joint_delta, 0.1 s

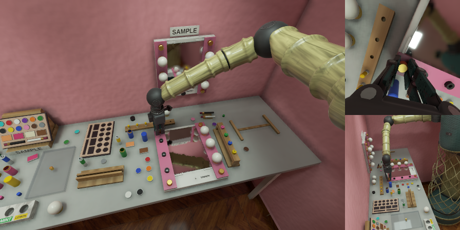R joints 81 59 67 99 79 60 167, 685 -384 855, 0 0 -100, -84 54 0, 21. Torso joints 845. Camera 284 7 1541, 43 -55 -72, -79 -61 0

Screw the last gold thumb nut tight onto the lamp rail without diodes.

R500499500499501500494515
